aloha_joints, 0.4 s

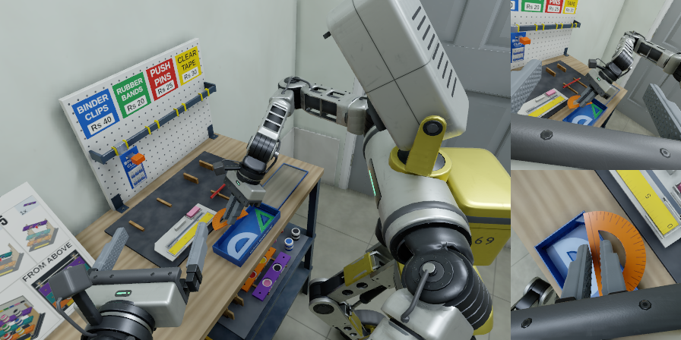R joints 86 44 -90 124 -116 66 46, 429 -64 86, 40 33 -85, 64 -77 1, 11. L joints 54 45 -6 88 -50 88 -35, 448 222 363, 5 -100 -7, -99 -6 11, 110. Torso joints 330. Base. Camera 265 491 712, 12 -76 -63, -99 -11 -5
[0.936, 0.777, -0.104, 1.539, -0.877, 1.535, -0.616, 1.00, 1.507, 0.764, -1.573, 2.171, -2.021, 1.159, 0.798, 0.10, 0.330, 0.000, 0.000, 0.000]

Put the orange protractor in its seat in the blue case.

[0.935, 0.777, -0.103, 1.539, -0.877, 1.535, -0.617, 1.00, 1.498, 0.730, -1.567, 2.228, -1.931, 1.101, 0.582, 0.08, 0.330, 0.000, 0.000, 0.000]
